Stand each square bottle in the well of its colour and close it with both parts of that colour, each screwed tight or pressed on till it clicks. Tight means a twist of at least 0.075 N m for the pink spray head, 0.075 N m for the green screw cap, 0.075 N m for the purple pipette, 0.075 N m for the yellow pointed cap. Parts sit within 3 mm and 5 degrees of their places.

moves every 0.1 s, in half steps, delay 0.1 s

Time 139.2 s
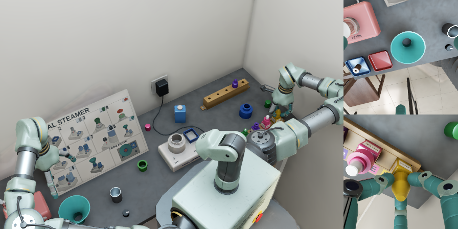C551 R612824514500600500584500554022t500482647i516510647m483510647e650744458 L396774410500600500570500571142t500582647i571459647m429459647e404727341

Rt500507497i492495496m507496497
Rt500509496i489494495m508495496
Rt500507497i492496496m506496496
R500498498500504500500
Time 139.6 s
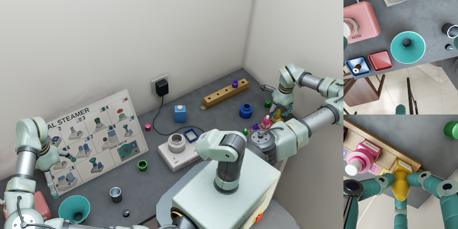C551 R612824515500600500584500554020t500483647i515509647m484509647e650744458 L396774410500600500570500571142t500582647i571459647m429459647e404727341

R499498496500524500500i492495496
R499498496500550500500m507496497e500512502
R499496496502586500500
R500496498502612500500e502522500
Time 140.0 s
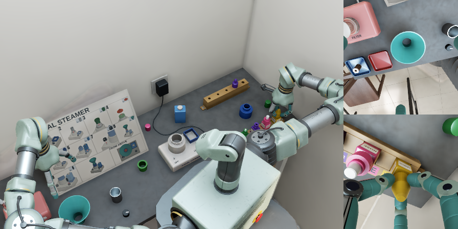C551 R612824514500600500589500545020t500483647i515509647m484509646e650744458 L396774410500600500570500571142t500582647i571459647m429459647e404727341

R500498498502630500500
R502498498500638500500
R500498498500640502500t500507497i491495496m508494496e502524500
R499498496500642502500t500508496i490494494m509494495
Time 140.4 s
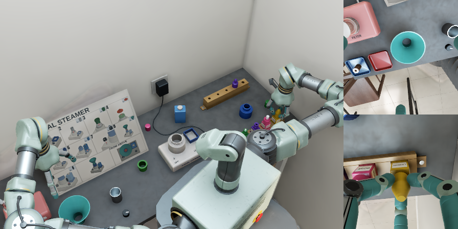C551 R612824515500600500596500472020t500483647i515509647m484509646e650748457 L396774410500600500570500571142t500582647i571459647m429459647e404727341

R499498496500640500500t500509496i489494494m510494495e504530499
R501498496500642500500
R502498498500640500500
R500498498500642500500e500528498
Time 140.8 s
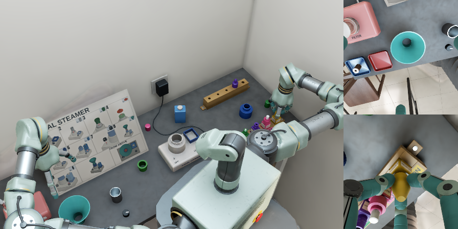C551 R612824514500600500549500413019t500483646i515509646m484509646e651752456 L396775410500600500570500571142t500582647i571459647m429459647e404727341

R500498498500642500500
R500498498500642500500
R500498498500640500500e500528498
R499498496500640500500
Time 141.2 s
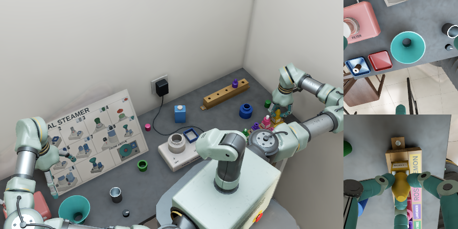C551 R612824515500600500473500404019t500483646i515509646m484509646e651756456 L396774410500600500570500571142t500582647i571459647m429459647e404727341

R499498496500640500500e498536498
R499498496500642500500
R499498496500642500500
R500498498500642500500e496532501
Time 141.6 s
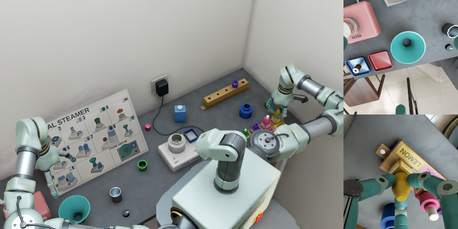C551 R612824515500600500413500450019t500483646i515509646m484509646e651761455 L396774410500600500570500572142t500582647i571459647m429459647e404727341

R501498496500640500500
R499498496500640500500e494542499
R499498496500640500500t500507497i491495496m508494496
R500498498500638500500m507493496
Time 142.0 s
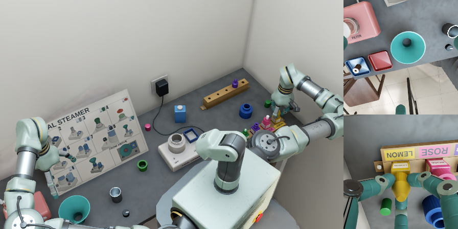C551 R612824514500600500401500515019t500483646i516508646m485510646e650766455 L396775410500600500570500571142t500582647i571459647m429459647e404727341

R499498496500622500500i489497496m506492496e492534501
R499498496500600500500t500509496i487497494m507491495
R499498496500564500500i486499495m506488495
R502498498500534500500i487501495m506486495
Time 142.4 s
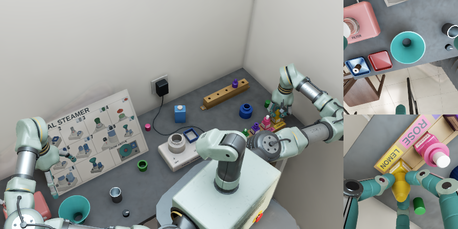C551 R612825514500600500438500578020t500483646i517505646m486513646e649772454 L396775410500600500570500571142t500582647i571459647m429459647e404727341

Ri486503496m505485495
hold
Ri485504495m505485494
hold
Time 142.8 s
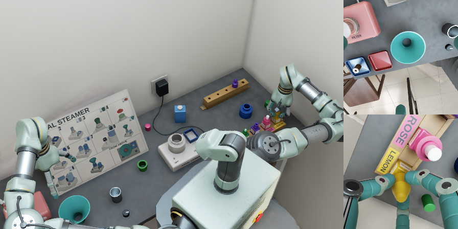C551 R612825514500600500445500584020t500483647i517505646m486512646e649772454 L396774410500600500570500571142t500582647i571459647m429459647e404727341

Rt500504499i493500498m504494498
Rt500501500i500499500m500501500
Rt500499500i502500500m499501500
Rt500497500i502501500m497501500
Rt500496500i503502500m496501500
Rt500494500i504505500m495501500
Ri502505500m496499501
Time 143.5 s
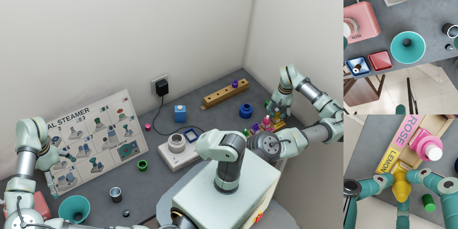C551 R612825514500600500446500584026t500480647i520506647m483514646e649772454 L396774410500600500570500571142t500582647i571459647m429459647e404727341

Ri501505500
Rm498499500
Rm499499500
Ri500501500
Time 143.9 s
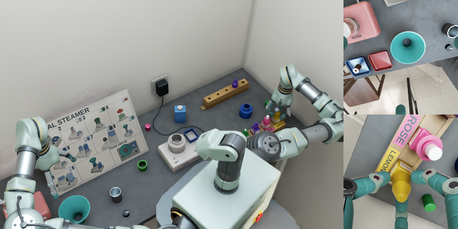C551 R612825515500600500446500584034t500475647i522512647m479513647e649772454 L396774410500600500570500571142t500582647i571459647m429459647e404727341

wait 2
R499472496
R498448498t500498500i502501500m498501500
R493428505500496500500
R482426517500486500500t500498500i501501500
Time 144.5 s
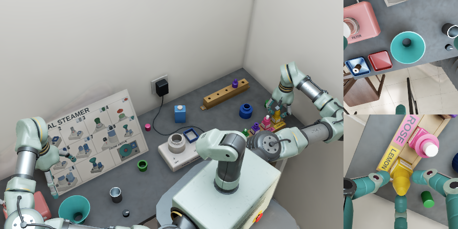C551 R612819515500600500446500584036t500474647i523513647m477513647e649769455 L396774410500600500570500571142t500582647i571459647m429459647e404727341

R466436538500456500500e479458556
R449448559500422500500e465456574
R437462575500390500500
R430472580500370500500
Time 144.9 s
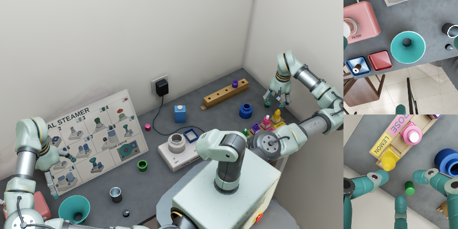C551 R607811521500600500426500567038t500473647i523513647m477514647e647764462 L396774410500600500570500572142t500582647i571459647m429459647e404727341

R428480582500362500500
R426486583502358502500
R426490583502358502500
R426494583502356502500
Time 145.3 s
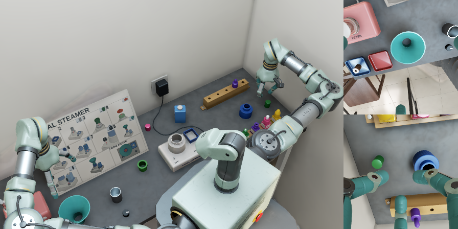C551 R595808535500600499400500498038t500473647i523513647m477514647e638756476 L396775410500600500570500571142t500582647i571459647m429459647e404727341

R426498583502356500500
R428504582502356500500
R428510582502356500500
R430516582502360500500e393480568
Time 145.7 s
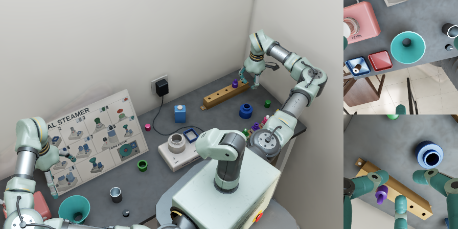C551 R582809550500600499439499421038t500473647i523513647m477514647e621750491 L396774410500600500570500571142t500582647i571459647m429459647e404727341

R433526577502376500500
R438538571502400500500
R455548550502434500500
R474556528
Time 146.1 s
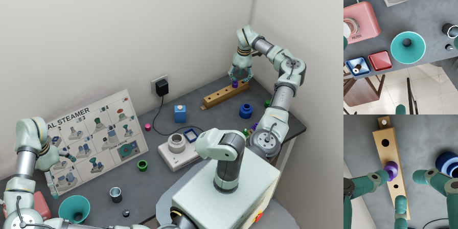C551 R572815562500600499495499400038t500473647i523513647m477514647e605748500 L395774410500600500570500571142t500582647i571459647m429459647e404727341

R491542509
hold
hold
hold
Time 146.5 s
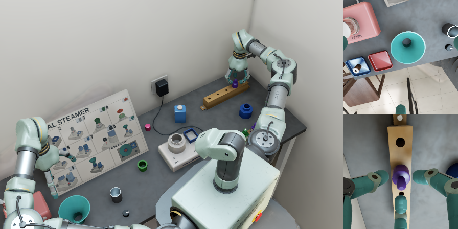C551 R571821564500600499500499400038t500473647i523514647m477514647e603750502 L396774410500600500570500571142t500582647i571459647m429459647e404727340

hold
hold
hold
R501506496
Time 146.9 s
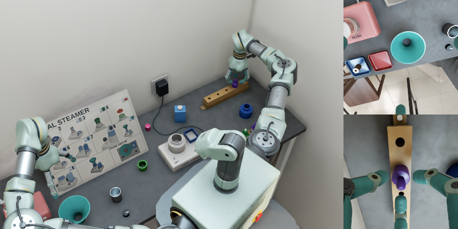C551 R570821564500600500500500400038t500473647i523513647m477514647e603750502 L395774410500600500570500572142t500582647i571459647m429459647e404727341

R501518496
R501526496
R502528498
R500520498
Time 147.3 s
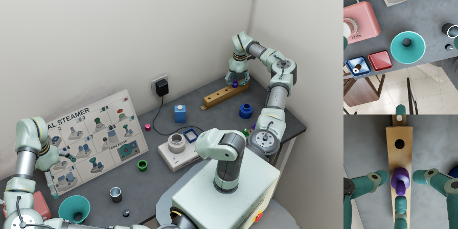C551 R571825564500600499500499400038t500473647i523514647m477514647e602752502 L396774410500600500570500571142t500582647i571459647m429459647e404727341

hold
hold
R499496496t500505500i496498500m504498500
Rm504497500
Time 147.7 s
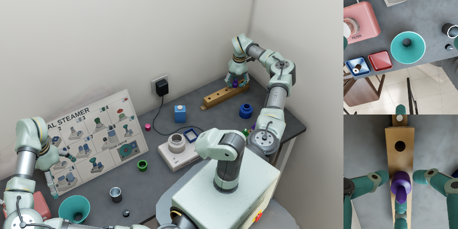C551 R571826564500600499500499400038t500473647i523513647m477514647e602753502 L396774410500600500570500571142t500582647i571459647m429459647e404727341

Rt500505500i496497500m504497500
Rt500505500i496497500m504497500
Rt500505500i496497500m505498500
Rt500503500i495498500m505498500
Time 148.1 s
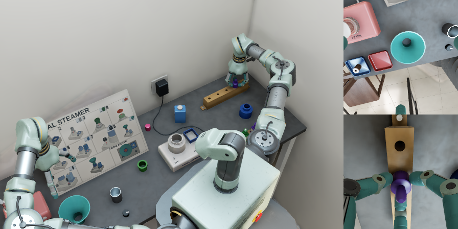C551 R571826564500600500500500400025t500480647i518510647m482511647e602753502 L396774410500600500570500571142t500582647i571459647m429459647e404727341

Rt500503498i496498498m504498498
Rt500506497i492496496m507495496
Rt500509495i488493493m511493493
Rt500509496i489494494m511493494
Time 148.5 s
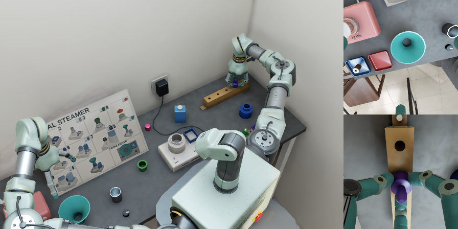C551 R571826564500600500500500400023t500481646i517510646m483510646e602753502 L396774410500600500570500571142t500582647i571459647m429459647e404727341

hold
Rt500508497
hold
hold
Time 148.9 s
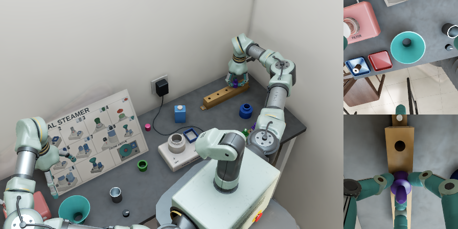C551 R571826564500600500500500400023t500481646i517509646m483510646e602753502 L396774410500600500570500571142t500582647i571459647m429459647e404727341

hold
hold
R499494496
hold
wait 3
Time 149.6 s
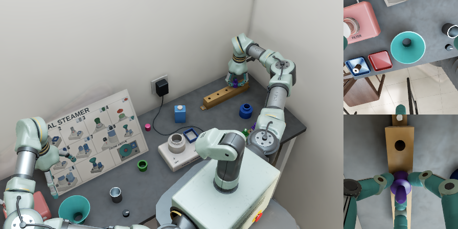C551 R570826564500600500500500400023t500481646i517509646m483510646e602753502 L396774410500600500570500571142t500582647i571459647m429459647e404727341

R499472496502498502500
R499446496
R501420492
R503412483500494500500
R511416456500470500500
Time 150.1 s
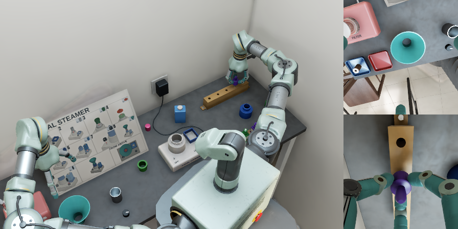C551 R570820564499600500501500400023t500481646i517509646m483510646e604750501 L396774410500600500570500571142t500582647i571459647m429459647e404727341

R517428426500440500500
R524442399500404500500
R528454382500378500500
R531464374498362500500
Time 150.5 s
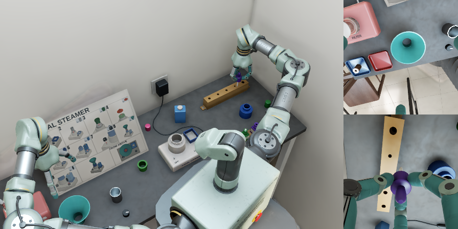C551 R573807553499600501535501406023t500481646i517509646m483510646e618748494 L396774410500600500570500571142t500582647i571459647m429459647e404727340

R530472372498356500500
R530478370498356500500
R530482370500354500500e569536434
R532486369500354500500e566540433
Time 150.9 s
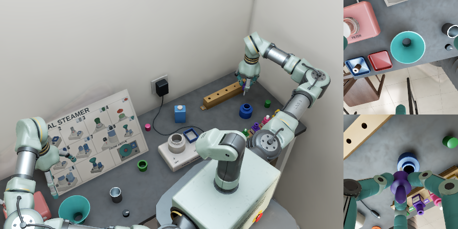C551 R578803533499600500591501458023t500481646i517509646m483510646e632753483 L396774410500600500570500572142t500582647i571459647m429459647e404727341

R532490369500354500500e558538434
R532498367498358498500e556530432
R530504372498368498500e552524431
R525518391498398498500e547518436
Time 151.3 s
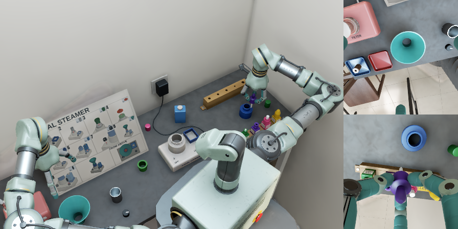C551 R583802515499600500596501527023t500481646i517509646m483510646e639758474 L396774410500600500570500571142t500582647i571459647m429459647e404727341

R519526416500432500500
R512524447498464500500
Ri489496495m510493495
hold
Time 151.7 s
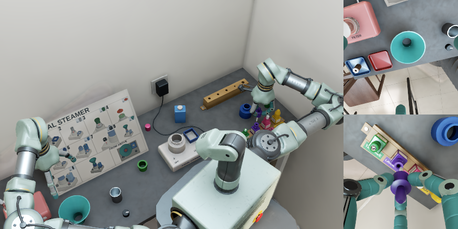C551 R586806499500600500574500568023t500481646i517509646m483510646e646761464 L396774410500600500570500571142t500582647i571459647m429459647e404727341

hold
hold
hold
hold
